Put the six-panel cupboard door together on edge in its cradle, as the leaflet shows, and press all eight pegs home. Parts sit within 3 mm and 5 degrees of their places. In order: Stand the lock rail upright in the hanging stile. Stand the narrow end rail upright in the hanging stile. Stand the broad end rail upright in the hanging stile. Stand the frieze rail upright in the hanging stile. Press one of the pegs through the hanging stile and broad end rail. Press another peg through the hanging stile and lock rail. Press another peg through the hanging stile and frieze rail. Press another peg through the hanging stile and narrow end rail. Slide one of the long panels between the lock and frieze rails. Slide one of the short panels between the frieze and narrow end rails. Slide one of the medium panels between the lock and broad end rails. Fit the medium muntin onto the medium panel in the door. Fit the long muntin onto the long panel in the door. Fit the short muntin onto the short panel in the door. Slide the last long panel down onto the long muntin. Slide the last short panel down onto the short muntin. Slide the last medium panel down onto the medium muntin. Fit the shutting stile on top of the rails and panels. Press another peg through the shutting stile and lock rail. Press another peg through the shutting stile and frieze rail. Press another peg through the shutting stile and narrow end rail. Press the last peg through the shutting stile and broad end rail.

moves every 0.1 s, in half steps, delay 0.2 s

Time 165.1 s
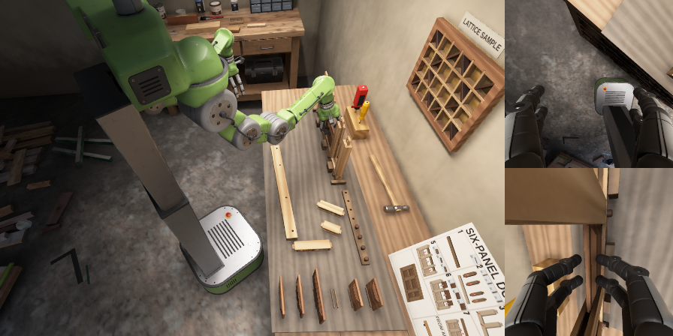C551 R575712471530595499405530499020t519482646i518518647m482518647r482482647e500655417 L456688532500600500558500419126t518574647i518426647m482426647r482574647e412646472

hold
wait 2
R499488498
R494476499
R477464498
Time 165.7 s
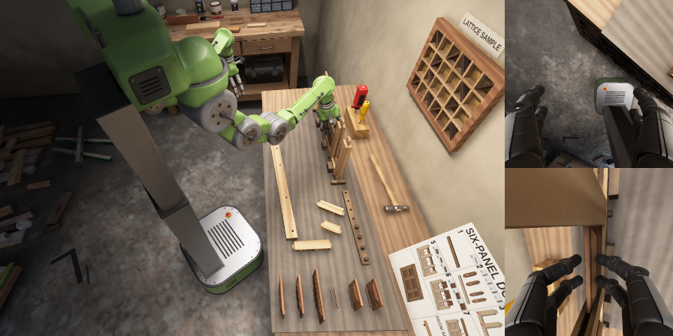C551 R575712470530595499405530499020t519482646i518518647m482518647r482482647e500655417 L456688532500600500558500419126t518574647i518426647m482426647r482574647e412646472

R459456495
R438456487
R425464471t500499500i500501500m500501500r500499500
R433480443
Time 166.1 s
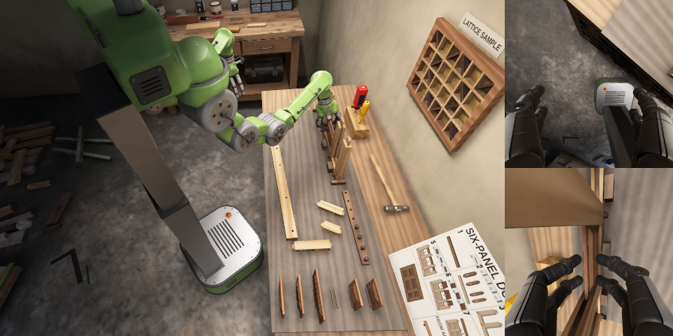C551 R571705470531595500405531499020t519482646i518518647m482517647r482482647e498656416 L456688532500600500558500419126t518574647i518426647m482426647r482574647e412646472

R456494414500500500500
R478506393
R494514381
R502516376498500501500
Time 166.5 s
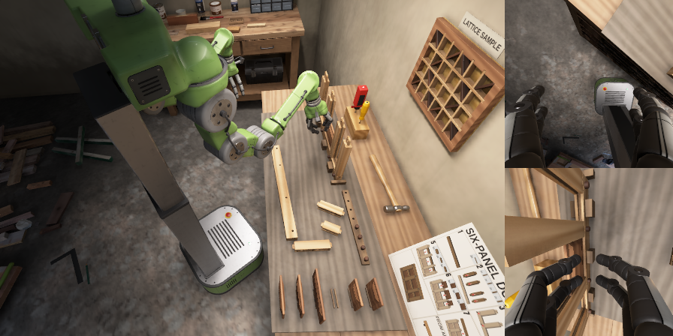C551 R557700459531595500405531499022t519481646i518519647m482518647r482482647e487663405 L455688532500600500558500419126t518574647i518426647m482426647r482574647e412646472

R505514376
R505514376
R506514378498500501500
R508514377498500504500
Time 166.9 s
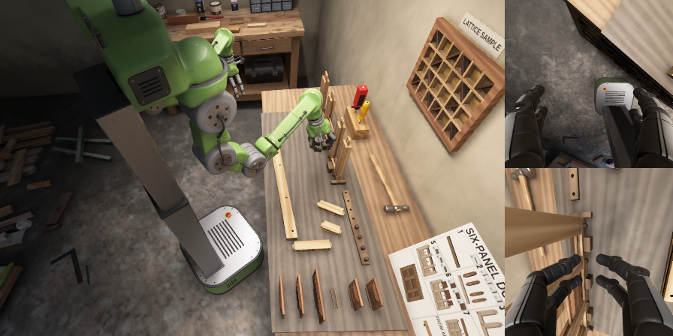C551 R557702433531595501405531499022t519481646i518519647m482518647r482482647e478669391 L456688532500600500558500419126t518574647i518426647m482426647r482574647e412646472

R511512378498500504500
R513512378498500504500
R515512377499500506500
R516510379500500507500
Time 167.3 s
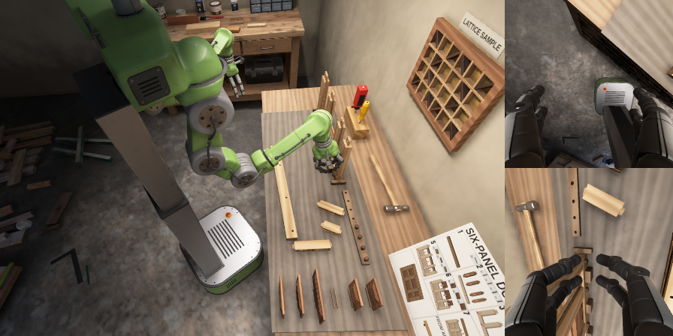C551 R559705406529596501404529498022t519481646i518519647m482518647r482482647e472671382 L455688532500600500558500419126t518574647i518426647m482426647r482574647e412646472

R517508381498502508500
R519506380498502508500
R522506380498500508500
R524506381497500511500
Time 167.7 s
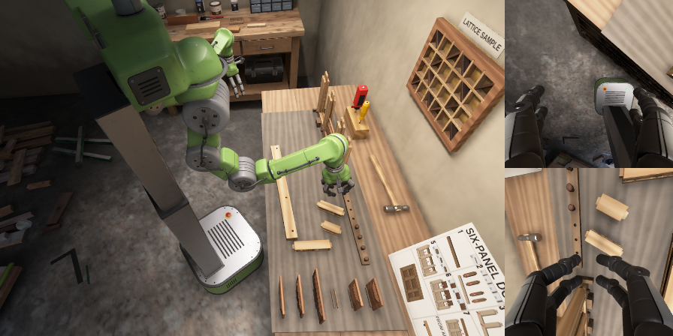C551 R563708380524597501403524498022t519481646i518519647m482518647r482482647e474670378 L456688532500600500558500419126t518574647i518426647m482426647r482574647e412646472

R526504380499502513500
R527502381499502513500
R530502382497500514500
R533500383498500515500
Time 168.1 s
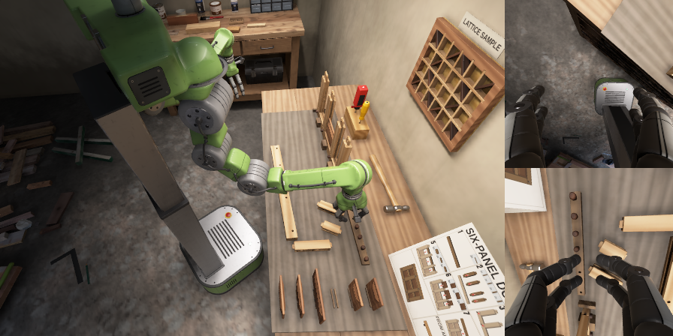C551 R567709357517599501402517498022t519481646i518519647m482518647r482482647e486667371 L456688532500600500558500419126t518574647i518426647m482426647r482574647e412646472

R534498384498502515500
R532500390497502511500
R529500399498500508500
R521500425
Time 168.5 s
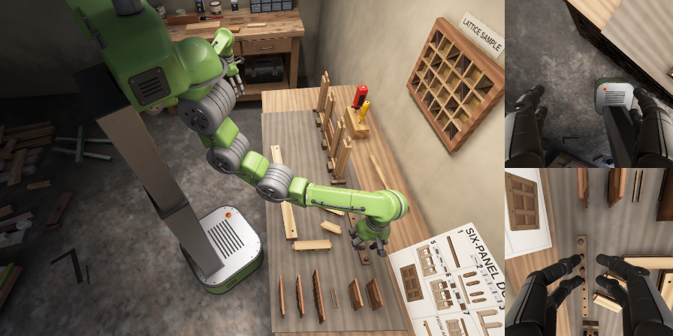C551 R575710328504600501400504499022t519481646i518519647m482518647r482482647e503657358 L456688532500600500558500419126t518574647i518426647m482426647r482574647e412646472

R512498452
R503498479497500499500
R500496496
hold
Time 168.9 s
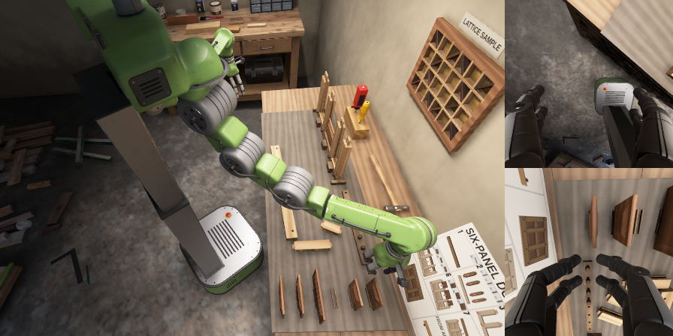C551 R580711312499600502400500499022t519481646i518519647m482518647r482482647e513648348 L456688531500600500558500419126t518574647i518426647m482426647r482574647e412646472

hold
hold
hold
R498498501
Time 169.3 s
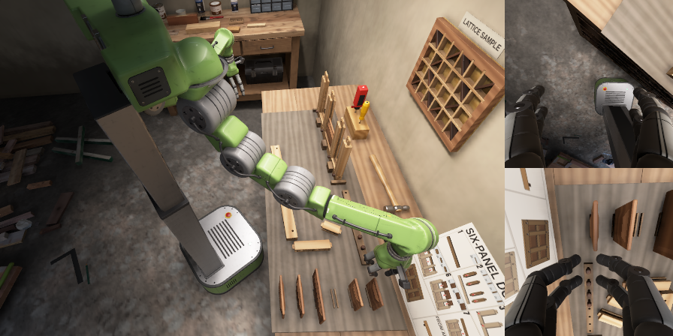C551 R581711310500600500400500499022t519481646i518519647m482518647r482482647e513648347 L456688532500600500558500419126t518574647i518426647m482426647r482574647e412646472

hold
R497498502
hold
hold
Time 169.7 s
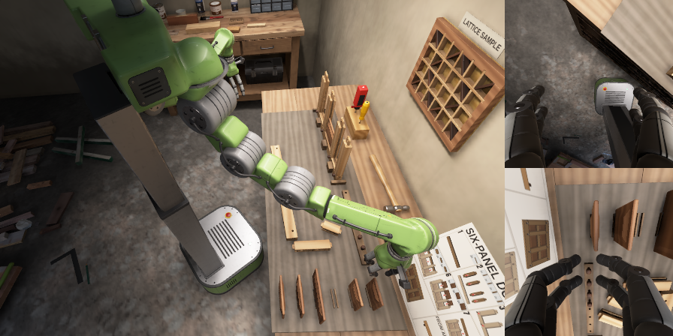C551 R581711310500600500400500499022t519481646i518519647m482518647r482482647e513648348 L456688532500600500558500419126t518574647i518426647m482426647r482574647e412646472

hold
B496500500
B483499500
B468497500
B457496500
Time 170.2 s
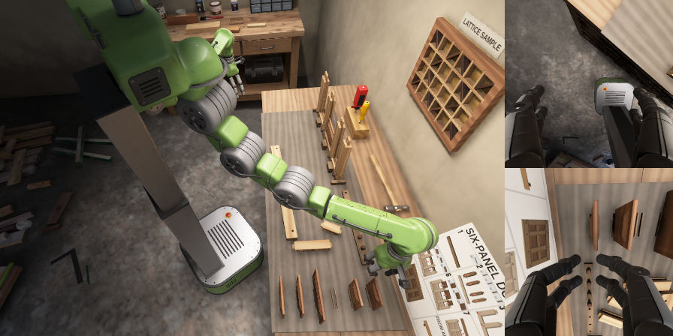C551 R580711310500600500400500499022t519481646i518519647m482518647r482482647e513648347 L456688532500600500558500419126t518574647i518426647m482426647r482574647e412646471

B455497499
B461497499
B476498500
hold
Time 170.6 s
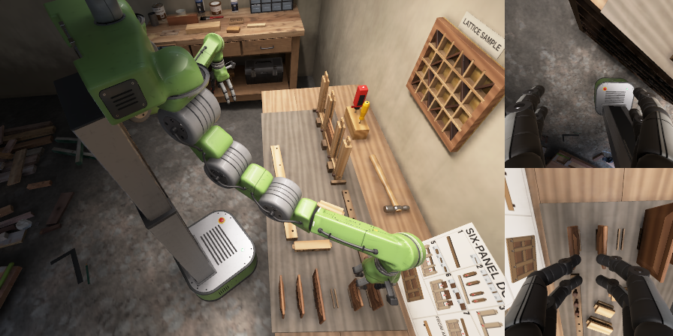C551 R567711299500600500400500499022t519481646i518519647m482518647r482482647e499648336 L442688520500600500558500419126t518574647i518426647m482426647r482574647e398646460

hold
hold
hold
hold
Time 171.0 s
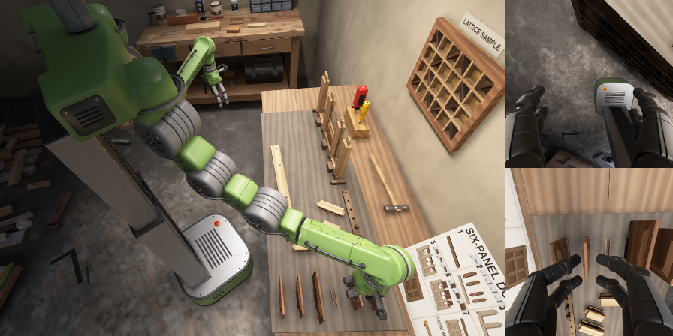C551 R562711295500600501400500499022t519481646i518519647m482518647r482482647e495648333 L437688516500600500558500419126t518574647i518426647m482426647r482574647e395646457

hold
hold
hold
hold
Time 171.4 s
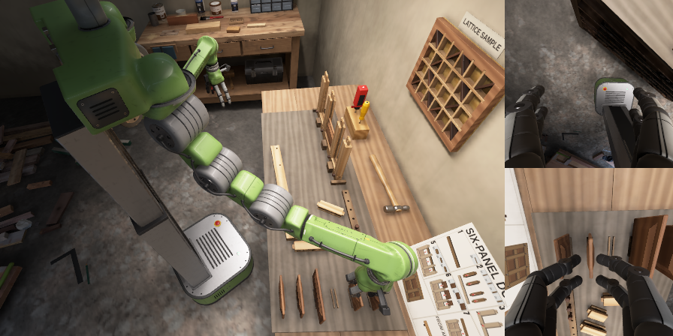C551 R563711295500600500400500499022t519481646i518519647m482518647r482482647e495648333 L438688517500600500558500419126t518574647i518426647m482426647r482574647e394646456

hold
R501512502 L499502503
R497524499
R497530499
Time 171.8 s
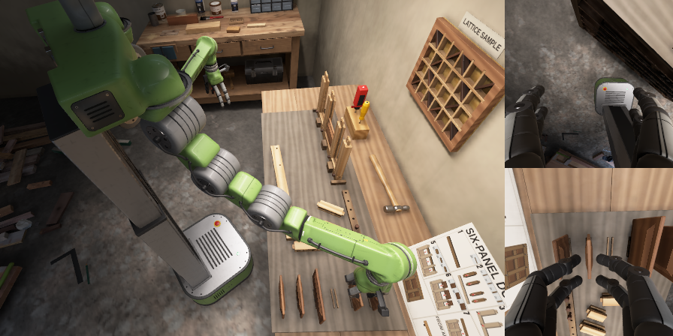C551 R563711296500600500400500499022t519481646i518519647m482518647r482482647e495648333 L438688517500600500558500419126t518574647i518426647m482426647r482574647e395646457

R498532501
R498528501498500501500
R499520503
R499510503
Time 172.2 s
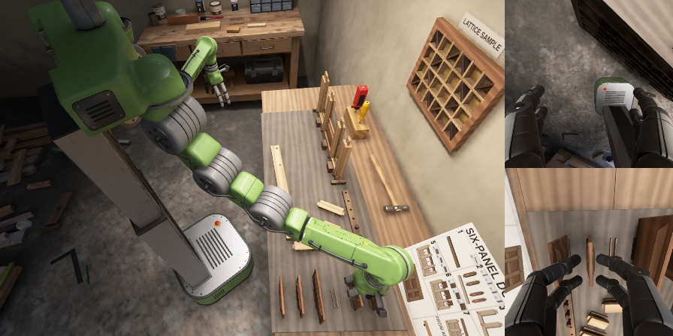C551 R563718296499600501400499499022t519481646i518519647m482518647r482482647e496649333 L438688517500600500558500419126t518574647i518426647m482426647r482574647e394646457

hold
hold
Rt500502500i500497500m500497500r500503500
Rt500505500i500495500m500495500r500506500
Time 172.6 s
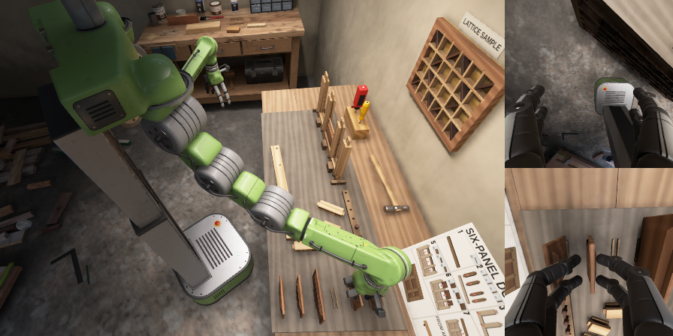C551 R564721296499600500400499499022t519481646i518519647m482518647r482482647e497649333 L438689517500600500558500419126t518574647i518426647m482426647r482574647e394646457

Ri500495500m500495500
Rt500505500i500495500m500495500r500506500
Rt500505500i500495500m500495500r500506500
Rt500505500i500495500m500495500r500506500
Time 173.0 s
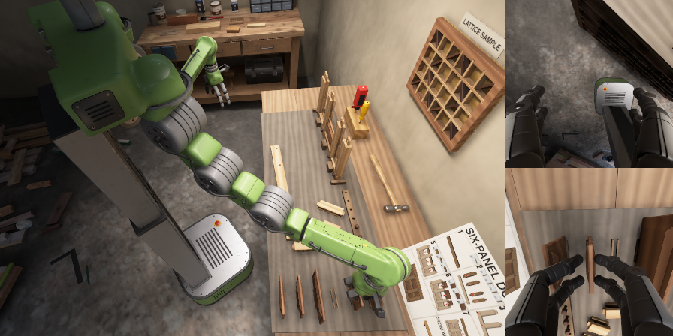C551 R563721296499600500400499499016t519484646i518516647m482515647r482485647e497649333 L438688517500600500558500419126t518574647i518426647m482426647r482574647e394646457

Rt500505500i500495500m500498500r500501500
Rt500501499i500497498m500497498r500504498
Rt500505498i500491496m500491496r500510496
Rt500508495i500486493m500485493r500516492
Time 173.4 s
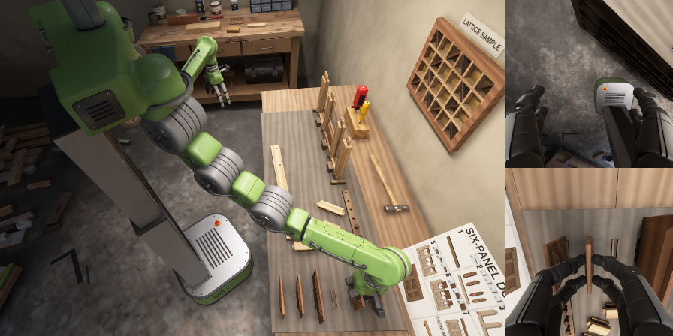C551 R564721296499600500400499499006t519489647i518512647m482512647r482489648e497649333 L438689517500600500558500419126t518574647i518426647m482426647r482574647e394646457

Rt500510495i500485493m500484493r500517492
hold
Ri500486494
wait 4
R496496500
hold
hold
hold
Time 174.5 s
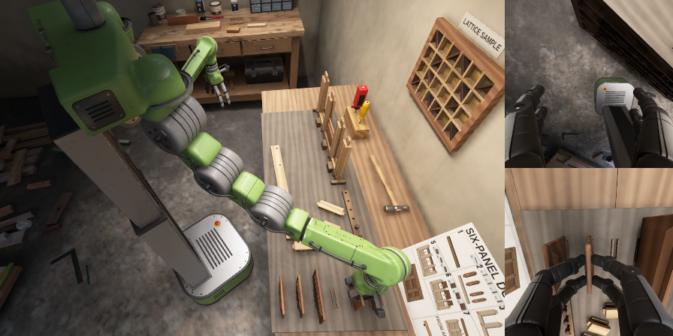C551 R563721296499600500400499499003t519491646i518510646m482510646r482491647e496649333 L438688517500600500558500419126t518574647i518426647m482426647r482574647e394646457

R498492501
R498482501
R497462499
R497442502
R496426517
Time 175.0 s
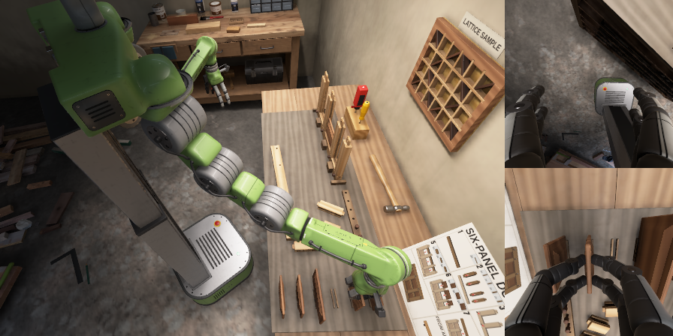C551 R563719296499600500400499499003t519491646i518510646m482510646r482491647e496649333 L438688517500600500558500419126t518574647i518426647m482426647r482574647e394646457

R496420535
R499424562
R503434588
R503446602499502503500
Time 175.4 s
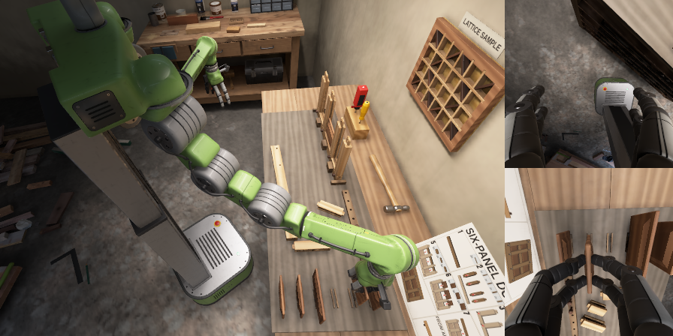C551 R563705299500600499400500499003t519491646i518510646m482510646r482491646e495648335 L438688517500600500558500419126t518574647i518426647m482426647r482574647e394646457

R502450612
R501452615
R502454612
R502454612
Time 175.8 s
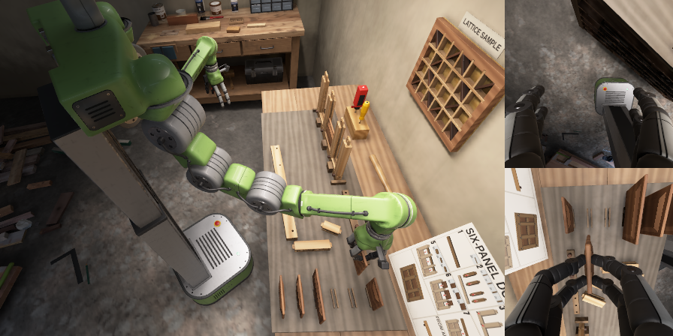C551 R564692320499600499400499500003t519491646i518510646m482510646r482491646e493647345 L438689517500600500558500419126t518574647i518426647m482426647r482574647e394646457

R503454614
R503454614
R503454614
R502454612
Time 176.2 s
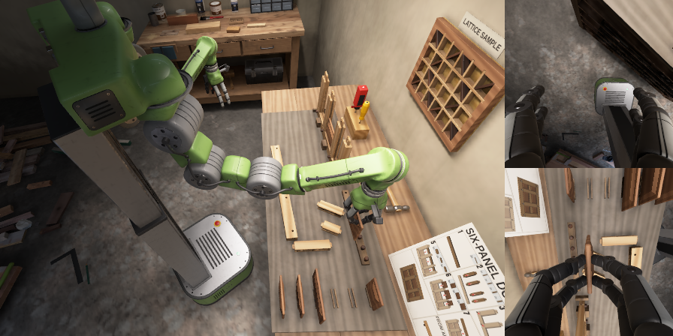C551 R565682345499600499400499500003t519491646i518510646m482510646r482491646e493643356 L438688517500600500558500419126t518574647i518426647m482426647r482574647e394646457

R502452612501500502500
R502452612
R503452609
R503454609
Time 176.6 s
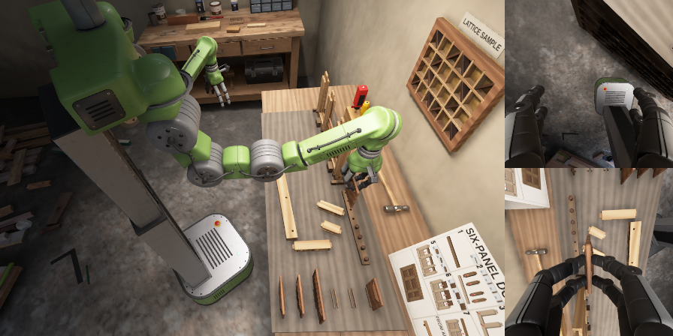C551 R566672370498600498400498500003t519491646i518510646m482510646r482491646e495636366 L438689517500600500558500419126t518574647i518426647m482426647r482574647e394646457

R504454611
R505454610502500499500
R508456611
R511458611
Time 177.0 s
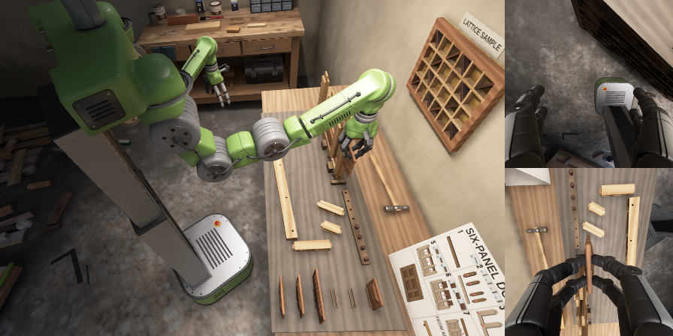C551 R568662394498600498400498500003t519491646i518510646m482510646r482491646e498626377 L438688517500600500558500419126t518574647i518426647m482426647r482574647e394646457

R511460609503500498500
R517470603
R521482590502500496500
R519492564
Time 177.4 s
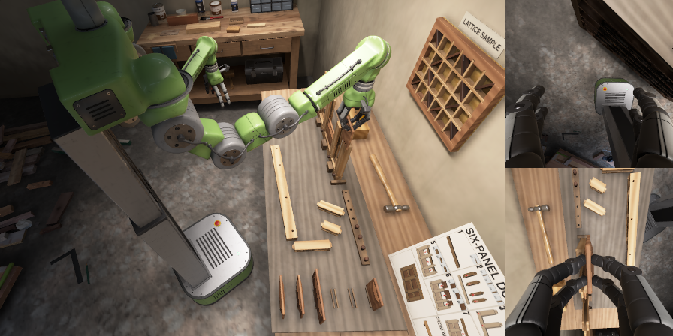C551 R570655416498600498400498500003t519491646i518510646m482510646r482491646e505617390 L438689517500600500558500419126t518574647i518426647m482426647r482574647e394646457

R516500537
R509502514
hold
hold
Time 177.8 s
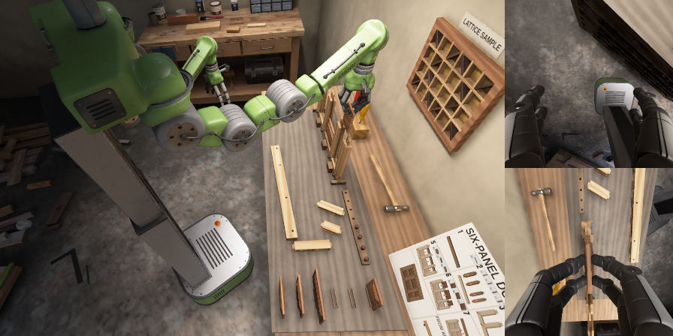C551 R574652434498600499400498500003t519491646i518510646m482510646r482491646e511613400 L438689517500600500558500418126t518574647i518426647m482426647r482574647e394646456

hold
hold
hold
R498500497
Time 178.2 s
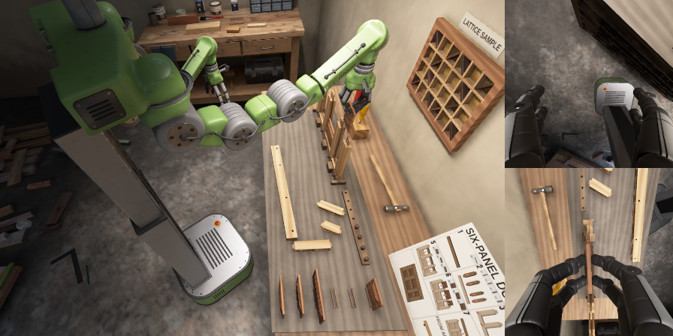C551 R575652435499600500400499500003t519491646i518510646m482510646r482491646e511614400 L438688517500600500558500419126t518574647i518426647m482426647r482574647e394646456

hold
hold
hold
R495506496
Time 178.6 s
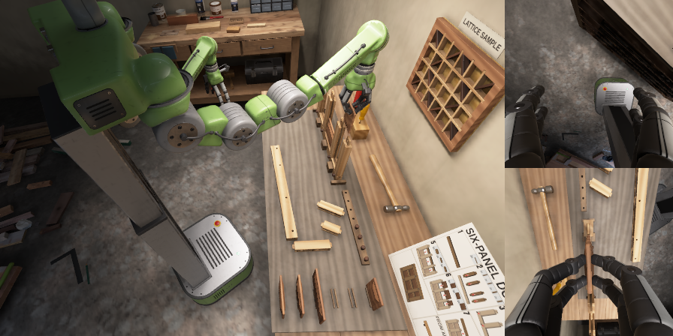C551 R576652435499600500400499500003t519491646i518510646m482510646r482491646e511614400 L438689517500600500558500419126t518574647i518426647m482426647r482574647e394646457

R494514494502500499500
R495526496e497522495
R496536498e496522498
R496538498e496520498
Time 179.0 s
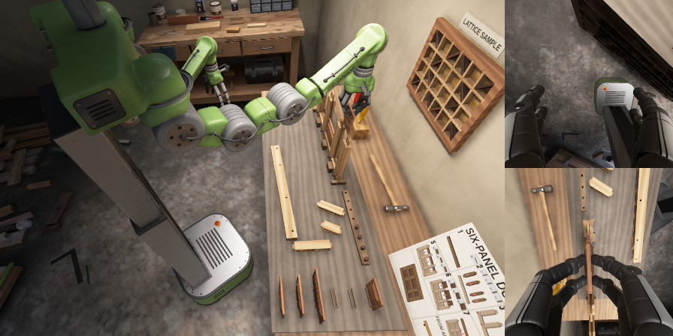C551 R575654434500600500400500500003t519491646i518510646m482510646r482491646e511616399 L438689517500600500558500419126t518574647i518426647m482426647r482574647e394646456

R496538498e495524496
R496554498501500497500
R496574498500500496500
R496586498500500486500
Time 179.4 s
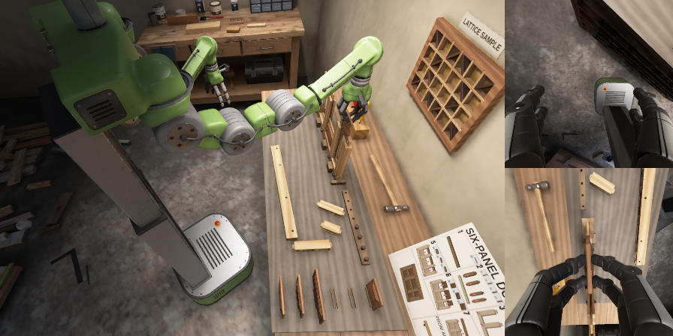C551 R575662434500600500400500500003t519491646i518510646m482510646r482491646e510621399 L438689517500600500558500419126t518574647i518426647m482426647r482574647e394647457

R493592497502500473500
R492596498501500464500
R492594498501500464500
R492596498500500474500i500488495m500486494r500516493
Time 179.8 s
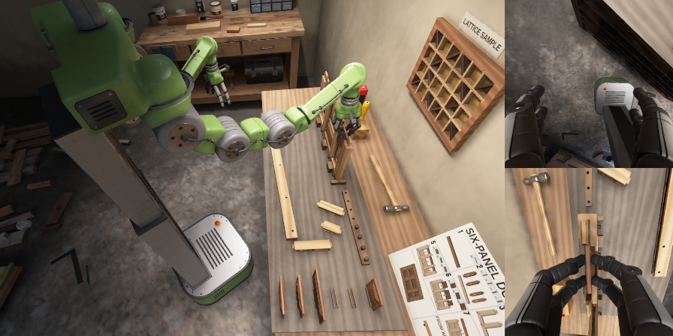C551 R575684434514599501401514500003t519490646i518509646m482510646r482491647e503638397 L438689517500600500558500419126t518574647i518426647m482426647r482574647e394647457

R496592498499500484500
R501576497501500490500
R501558497
R501536497
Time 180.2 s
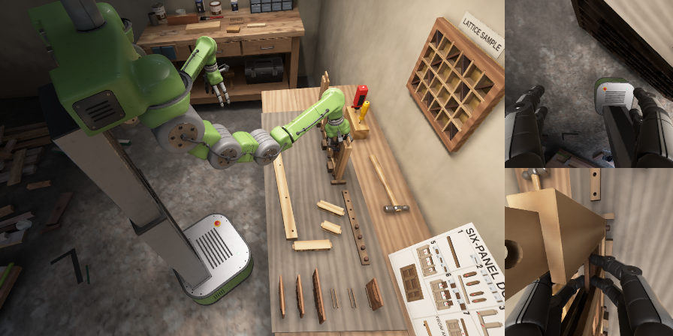C551 R574704435529596501404529500004t519489646i518510646m482510646r482490648e492654394 L438689517500600500558500419126t518574647i518426647m482426647r482574647e394647457

R499518498t500509496i500491496m500490496r500513494
R498514497499500498500t500503499i500497499m500497499r500505498
Rt500499500i500501501m500501500r500499500
Ri500501500m500501500r500499500
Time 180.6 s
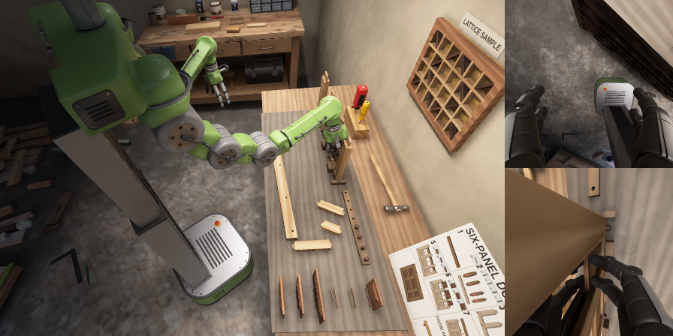C551 R574710435531595501405531500005t519489647i518510646m482510646r482489648e490657393 L437688517500600500558500419126t518574647i518426647m482426647r482574647e394647457

Rt500498500i500502500m500502500r500498500
Rt500498499i500503500m500503500r500498499
Rt500495499i500506500m500506500r500494499
Rt500496500i500506500m500506500
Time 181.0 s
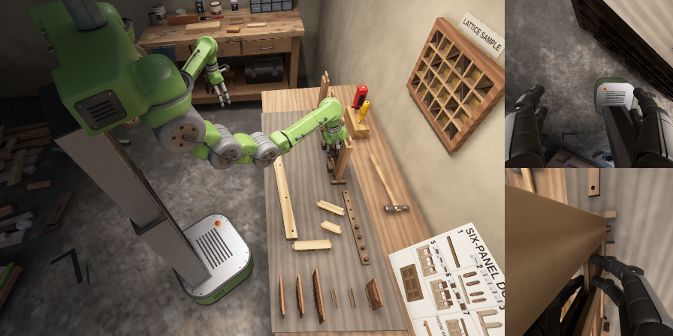C551 R575712435531595501405531500009t519487647i518511646m482512646r482487648e490657393 L438689517500600500558500418126t518574647i518426647m482426647r482574647e394647457

Ri500504501m500504501
Rr500499500
hold
hold
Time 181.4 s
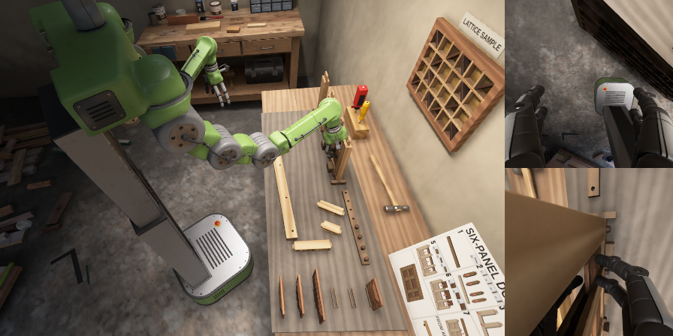C551 R575711434531595501405531500018t519482646i518517646m482517646r482482647e490657393 L438688517500600500558500419126t518574647i518426647m482426647r482574647e394647457

R496486498
R493472497
R475460497
R453452496
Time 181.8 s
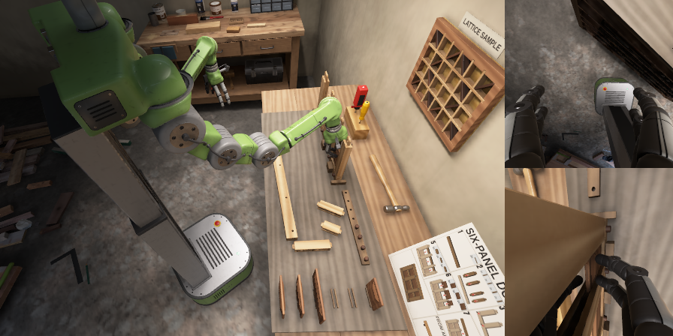C551 R575710434531595501405531500019t519482647i518517647m482518647r482482647e490657393 L438689517500600500558500419126t518574647i518426647m482426647r482574647e394647457

R430456483499500503500
R418466464t500499500i500501500m500501500r500499500
R428484434499500506500
R443498406499500510500
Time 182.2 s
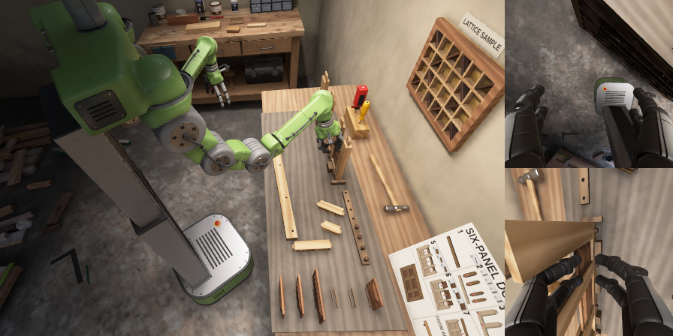C551 R565701433531595501405531500019t519482647i518517647m482518647r482482647e483661390 L438689517500600500558500419126t518574647i518426647m482426647r482574647e394647457

R457508386497500511500
R464512379497500511500 L501498497
R466512375499500510500
R465512376498500508500
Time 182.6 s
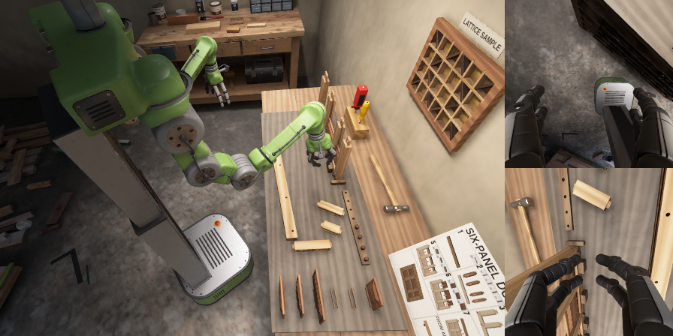C551 R551700411526597501403526500021t519481647i518518647m482519647r482481647e472668379 L438689517500600500558500419126t518574647i518426647m482426647r482574647e394647457

R465512376498500508500
R465512376498500508500
R464510374498500508500
R464510374498500508500
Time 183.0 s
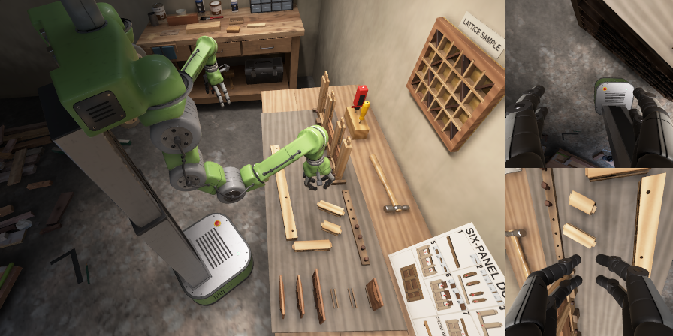C551 R544703384520598502402520500021t519481647i518518647m482519647r482481647e463671368 L438688517500600500558500419126t518574647i518426647m482426647r482574647e394647457

R464510374498500508500
R465512376498500508500
R465510376498500508500
R465508376495500508500
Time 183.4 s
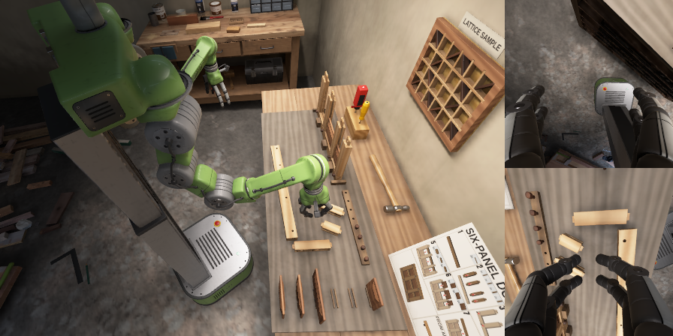C551 R536705357515599502401515499021t519481647i518518647m482519647r482481647e456672362 L438688517500600500558500419126t518574647i518426647m482426647r482574647e394647457

R462510375496500509500
R462508375498500508500
R464506374498500508500
R462508375498500508500
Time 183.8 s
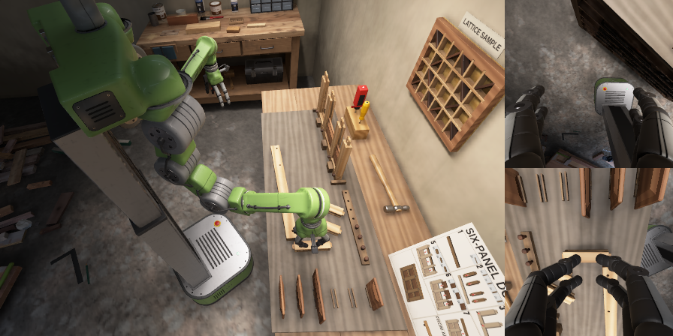C551 R528707330509600501400509499021t519481647i518518647m482519647r482481647e455670358 L438688517500600500558500419126t518574647i518426647m482426647r482574647e394647457

R463508381498500508500
R465510392496500509500
R473508415497500507500
R479506444498500504500
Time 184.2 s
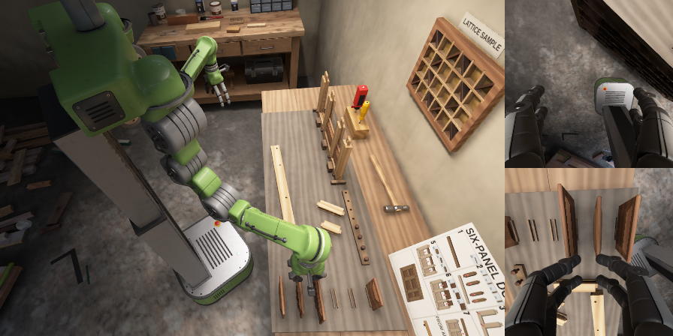C551 R521709304503600502400503499021t519481647i518518647m482519647r482481647e459667350 L438688517500600500558500419126t518574647i518426647m482426647r482574647e395647457

R489502474498500504500
hold
R497498499
hold
